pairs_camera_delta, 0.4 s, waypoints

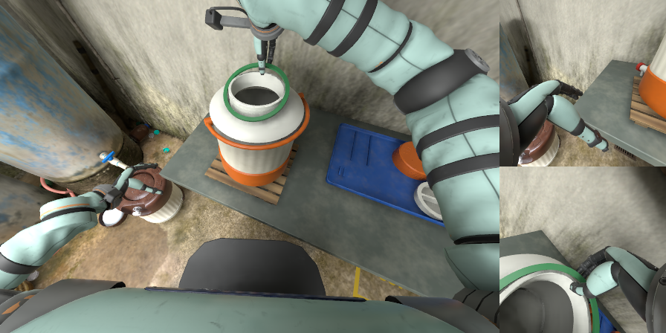R 35 -242 400, 2 43 90, 28 -87 41, 16, tips 13 25 104, 18 54 105, 4 54 105. L -286 36 511, 64 10 77, 43 78 -45, 81, tips 13 11 103, 18 -88 104, 3 -90 105. Base. Camera 1339, 0 -50 -87

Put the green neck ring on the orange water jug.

R: position x=+9 y=-2 z=+1 rotation rx=-1.3 ry=+3.5 rz=+6.6 grip=+1 thumb thumb_x=+0 thumb_y=-1 thumb_z=+1 index index_x=-1 index_y=+0 index_z=+0 middle middle_x=+0 middle_y=+0 middle_z=+0 | L: position x=+0 y=+0 z=+0 thumb thumb_x=+0 thumb_y=-1 thumb_z=-1 index index_x=+0 index_y=-2 index_z=+0 middle middle_x=+0 middle_y=+0 middle_z=+0
